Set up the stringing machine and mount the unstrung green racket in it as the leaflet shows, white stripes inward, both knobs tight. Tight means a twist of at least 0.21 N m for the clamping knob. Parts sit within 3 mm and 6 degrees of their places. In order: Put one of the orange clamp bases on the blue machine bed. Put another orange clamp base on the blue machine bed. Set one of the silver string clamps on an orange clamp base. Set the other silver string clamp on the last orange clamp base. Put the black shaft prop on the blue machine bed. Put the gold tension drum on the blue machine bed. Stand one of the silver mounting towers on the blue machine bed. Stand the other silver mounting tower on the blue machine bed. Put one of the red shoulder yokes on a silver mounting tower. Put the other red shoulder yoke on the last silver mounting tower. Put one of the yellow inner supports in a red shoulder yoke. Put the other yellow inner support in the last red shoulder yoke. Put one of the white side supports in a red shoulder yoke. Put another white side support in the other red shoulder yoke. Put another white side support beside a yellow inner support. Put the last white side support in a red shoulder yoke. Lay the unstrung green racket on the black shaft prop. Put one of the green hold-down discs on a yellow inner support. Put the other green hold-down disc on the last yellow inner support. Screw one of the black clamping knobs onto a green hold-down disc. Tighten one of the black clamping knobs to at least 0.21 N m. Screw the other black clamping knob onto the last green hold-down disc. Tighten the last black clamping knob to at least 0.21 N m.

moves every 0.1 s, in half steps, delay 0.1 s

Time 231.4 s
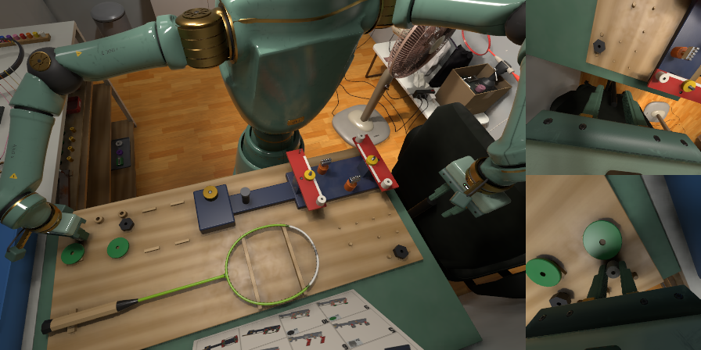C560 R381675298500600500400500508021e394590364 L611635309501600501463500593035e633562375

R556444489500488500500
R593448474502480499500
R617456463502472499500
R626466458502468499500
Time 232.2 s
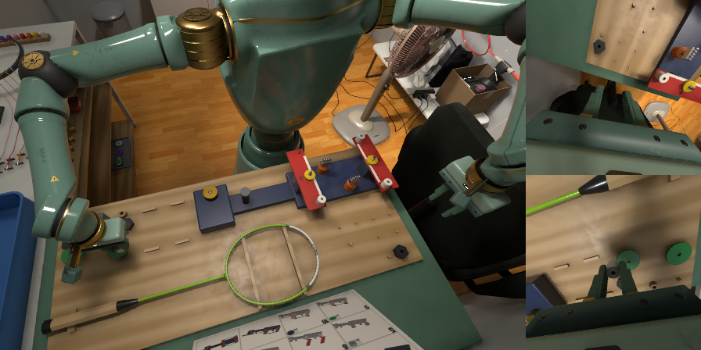C560 R425659286500600500405500467021e398586351 L611635309501600501463500593035e633562375

R634480476500454500500e535486432
R636480484499452498500e541478430
R636478496499450498500
R635476510501446497500
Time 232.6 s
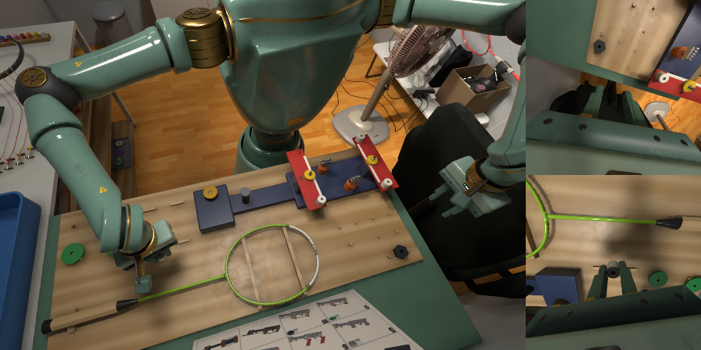C560 R453655283500600499422499437021e407582337 L611635309501600501463500593035e633562375

R632478525501444497500
R630476538499444498500
R625476553499446498500
R617476567502446499500
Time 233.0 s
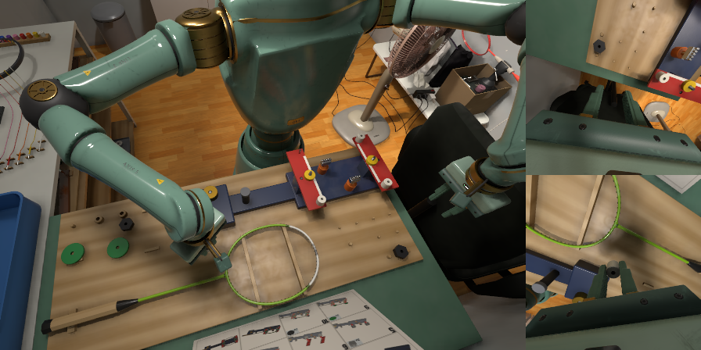C560 R480650291500600499453499412021e418579326 L611635309501600501463500593035e633562375

R609480581502446499500e557478458
R603480591501448497500
R595478600501450497500
R588480609501452497500
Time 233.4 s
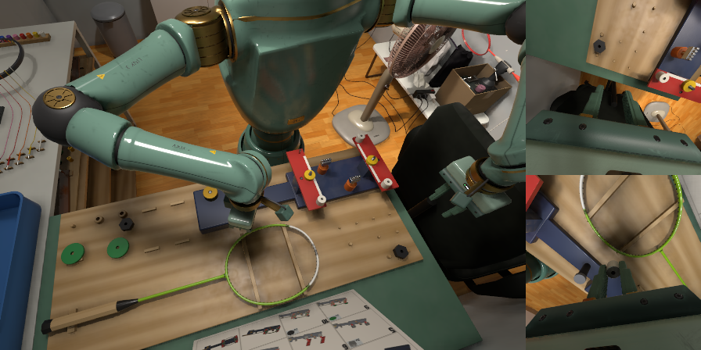C560 R501646310501600500489500401021e430575317 L611635309501600501463500593035e632561375

R581482613502456499500
R576484616502458499500
R572484620502460499500
R570488621501462497500
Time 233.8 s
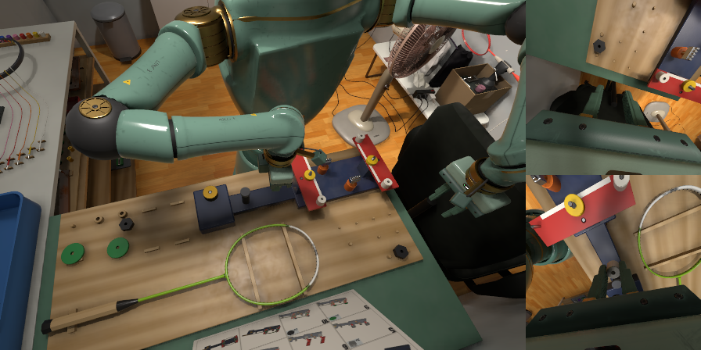C560 R517643334501600500521500402021e449573310 L611635309501600501463500593035e632561375

R570496621501466497500e639496480
R569504615502470499500
R557518587502478499500
R543528558502488499500
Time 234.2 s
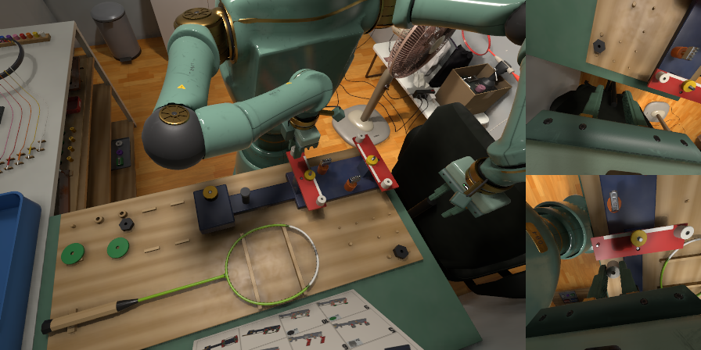C560 R529644356501600500541499409021e477573308 L611635309501600501463500593035e633562375

R523524533
R512514514499498498500
R505504504
hold
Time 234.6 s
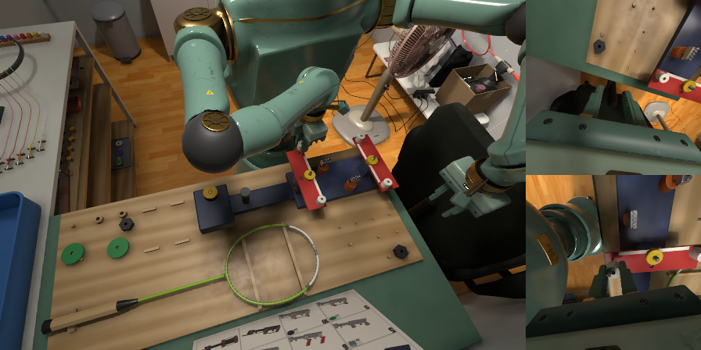C560 R533648361501600500544499410021e484576308 L611635309501600501463500593035e633562375

hold
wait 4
R499502503
R500506504501500502500
R500510504
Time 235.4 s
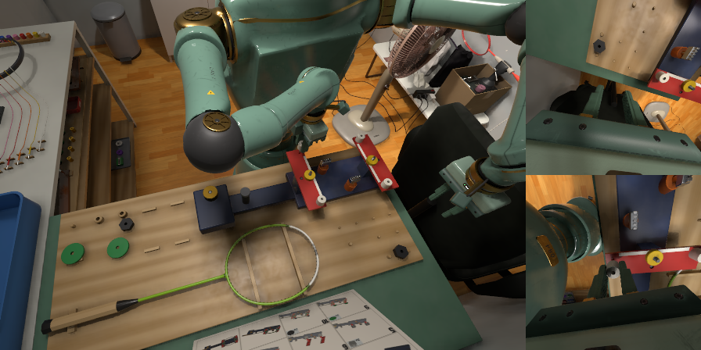C560 R533648361501600500544500410021e485576308 L611635309501600501463500593035e633562375

R499512503501500502500
R498512501
R498510501
R500510500
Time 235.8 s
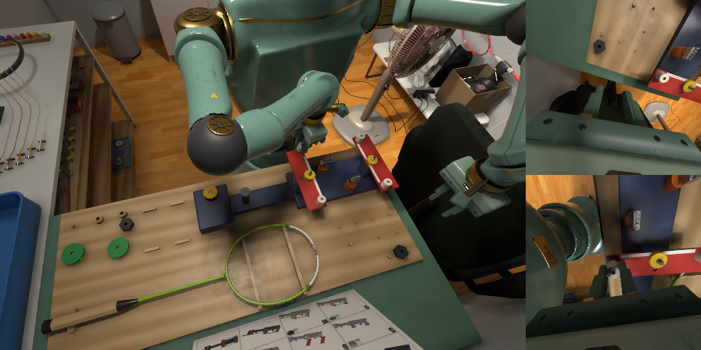C560 R533651361500600501544501410021e485578308 L611635309501600501463500593035e633562375

R500512500
R500512500
R498512501
R499510503
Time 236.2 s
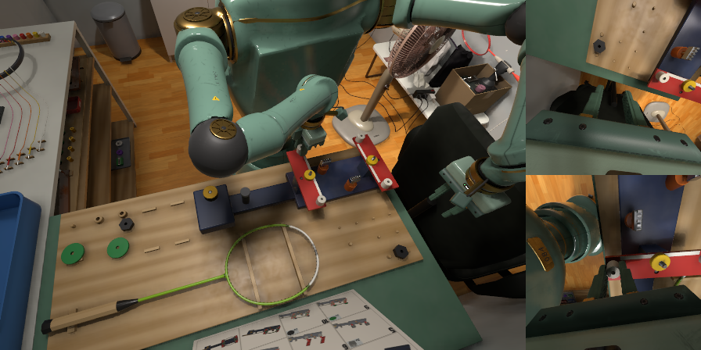C560 R533653361500600501544501410021e486580308 L611635309501600501463500593035e633562375

R501510502
R500506500
hold
hold
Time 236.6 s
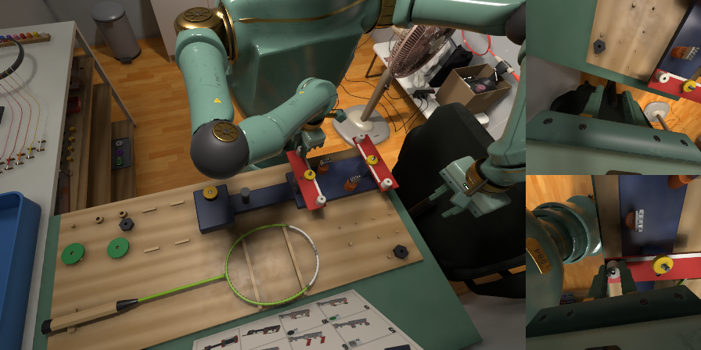C560 R533655361500600501544501410021e486580308 L611635309501600501463500593035e633562375

hold
R499500503500500500514
hold
hold
R500498500
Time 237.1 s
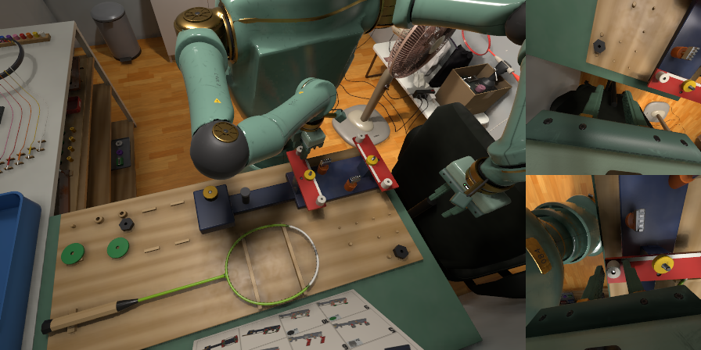C560 R533655361500600501544501410035e486581308 L611635309501600501463500593035e633562375

R500494500
R499474498
R496454493
R479450468500502500500
